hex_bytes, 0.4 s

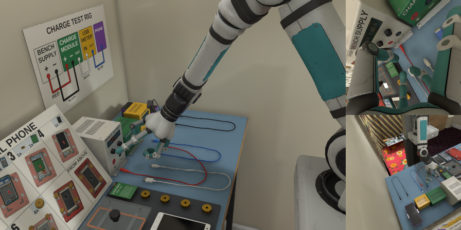R -123 564 765, -60 80 -6, 74 53 -42, 33, tips 0 -28 133, 111 -36 131, 14 18 132, -13 18 132, -111 -36 131. Base. Camera 647, -2 50 87, 100 4 0

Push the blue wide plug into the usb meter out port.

B1B7928005A0A7E636CC08007FA8128008008007FE80180F80180B801800800800800800800
